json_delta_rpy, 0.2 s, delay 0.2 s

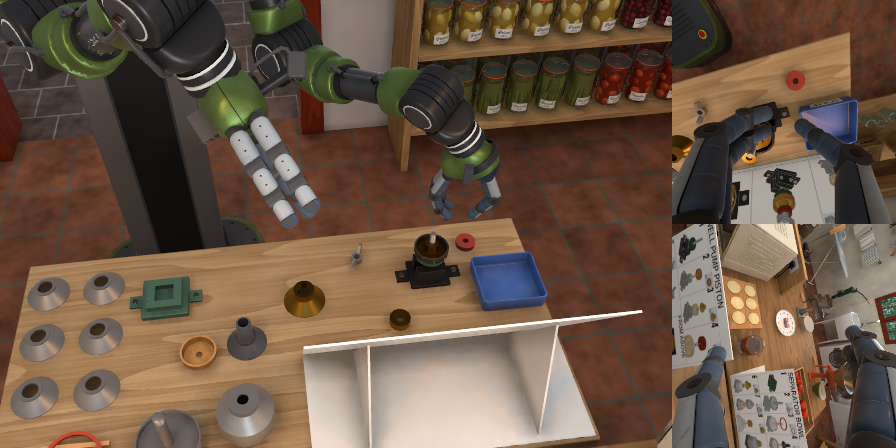R 792 159 484, 75 34 -57, 65 -21 73, 126, tips 0 -75 146, 12 74 147, -12 74 147. L 551 490 122, 0 1 -100, 50 87 1, 24, tips 0 20 145, 12 -21 146, -12 -21 146. Camera 1242 58 968, -64 19 -74, 30 95 -1

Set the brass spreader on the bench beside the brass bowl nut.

{"left": {"position": {"x": 4.6, "y": -11.8, "z": -10.0}, "grip": 0.23}}
